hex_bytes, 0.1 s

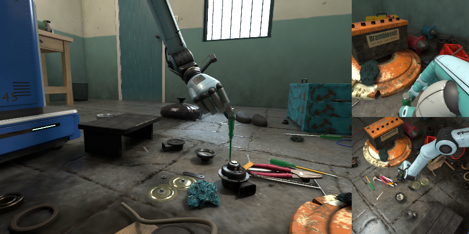R 162 92 562, 57 82 -8, -2 -8 -100, 1, tips 19 43 148, 19 70 149, 8 54 75, -12 51 67, -26 50 60. Camera 308, 0 17 98, 100 -1 0

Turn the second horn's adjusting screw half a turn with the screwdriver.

7F28007F87958188D1FFF800800800800800800800800800800800800800800800
